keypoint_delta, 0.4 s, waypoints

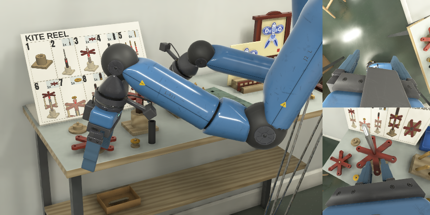R -21 553 1375, -61 70 36, 52 0 86, 28. L -137 521 949, -26 97 5, 19 0 98, 94. Base. Camera 675, 0 40 92, 100 -1 0

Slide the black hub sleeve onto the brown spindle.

R516445490 L500500500 B498500500
